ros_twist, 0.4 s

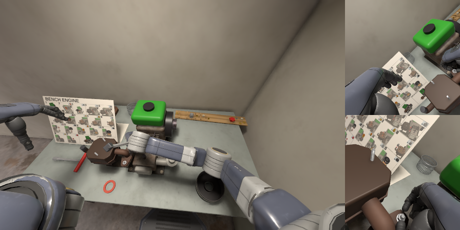R 384 257 107, -11 23 -97, 89 45 0, 9, tips 18 30 106, 18 64 108, 7 44 74, -10 40 66, -22 40 59. L 298 435 362, 0 0 -100, -98 17 0, 96, tips 15 12 123, 21 -106 124, 4 -106 125, -13 -107 122, -28 -104 102. Base. Head 5 47. Camera 112 9 675, 68 5 -73, 8 -100 0

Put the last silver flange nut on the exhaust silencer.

right_twist: {linear: {x: -0.001, y: -0.035, z: 0.182}, angular: {x: -0.09, y: -0.03, z: -0.11}}
right_gripper: {position: 0.008}
right_thumb: {thumb_x: 0.000, thumb_y: 0.000, thumb_z: 0.000}
right_index: {index_x: 0.000, index_y: 0.000, index_z: 0.000}
right_middle: {middle_x: 0.000, middle_y: 0.000, middle_z: 0.000}
right_ring: {ring_x: 0.000, ring_y: 0.000, ring_z: 0.000}
right_little: {little_x: 0.000, little_y: 0.000, little_z: 0.000}
left_twist: {linear: {x: 0.000, y: 0.000, z: 0.000}, angular: {x: 0.00, y: 0.00, z: 0.00}}
left_gripper: {position: 0.096}
left_thumb: {thumb_x: 0.000, thumb_y: 0.000, thumb_z: 0.000}
left_index: {index_x: 0.000, index_y: 0.000, index_z: 0.000}
left_middle: {middle_x: 0.000, middle_y: 0.000, middle_z: 0.000}
left_ring: {ring_x: 0.000, ring_y: 0.000, ring_z: 0.000}
left_little: {little_x: 0.000, little_y: 0.000, little_z: 0.000}
cmd_vel: {linear: {x: 0.000, y: 0.000}, angular: {z: 0.000}}
head: {pan: 0.00, tilt: 0.00}
